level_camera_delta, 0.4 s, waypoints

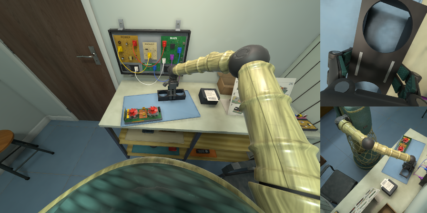R 102 645 739, 0 100 -1, -9 1 100, 96. Camera 680, 0 74 67, 100 0 0

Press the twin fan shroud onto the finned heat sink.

R491421492500500500494
